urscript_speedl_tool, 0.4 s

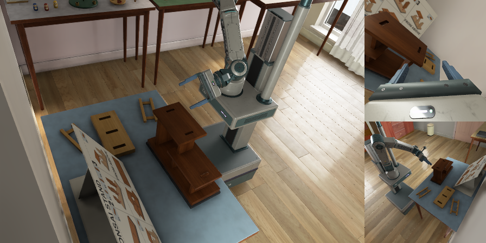R 116 703 881, -84 37 -39, -53 -71 47, 89. Base. Camera 939, 9 69 72, 99 -14 0

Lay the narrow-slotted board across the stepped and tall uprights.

speedl(in_tool([0.076, -0.006, 0.017, 0.37, -0.41, 1.04]), a=5)
rq_move(49)
set_base([0.000, 0.000, 0.000])
